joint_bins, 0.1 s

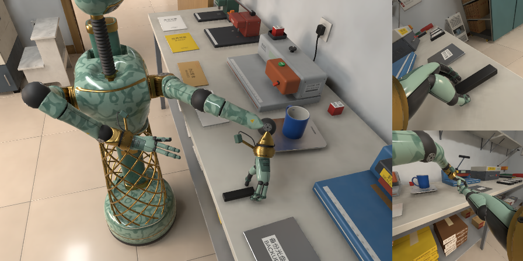R joints 134 5 46 124 -36 29 36, 295 138 55, -31 69 -65, 81 55 20, 25, tips 47 87 63, 23 121 81, 4 128 85. L joints 110 18 -57 47 -89 72 121, 510 368 16, 0 -33 -94, -100 0 0, 40, tips 13 -13 105, 18 -65 106, 4 -66 105. Torso joints 512. Camera 994 68 775, -71 18 -68, 25 97 0

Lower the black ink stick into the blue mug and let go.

128 128 128 128 128 128 128 79 128 128 128 128 128 128 128 128 128 128 128 128 129 128 128 127 60 128 126 128 128 131 128 128 131 128 128
